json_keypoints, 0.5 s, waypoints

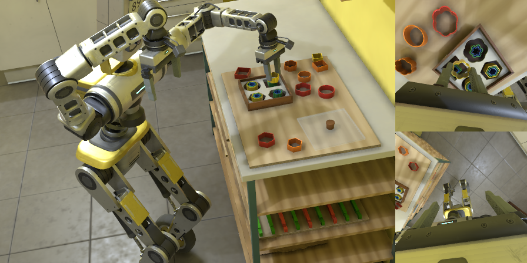R 315 -131 417, 0 0 -100, 0 -100 0, 110. L 341 469 87, 12 -2 -99, -25 -97 -1, 40. Base. Camera 1130 -1105 1247, -47 63 -62, 85 52 -11
{"right": {"points": [315.1, -131.6, 537.1, 315.2, -66.4, 417.2, 315.0, -196.4, 417.0]}, "left": {"points": [327.0, 471.5, 206.0, 333.7, 440.0, 86.5, 348.6, 498.5, 87.2]}, "base": [0.0, 0.0, 0.000]}

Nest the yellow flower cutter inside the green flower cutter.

{"right": {"points": [315.2, -131.7, 536.8, 315.2, -66.5, 417.0, 315.0, -196.5, 416.7]}, "left": {"points": [361.7, 431.6, 197.9, 367.1, 400.3, 78.7, 385.7, 454.6, 79.1]}}
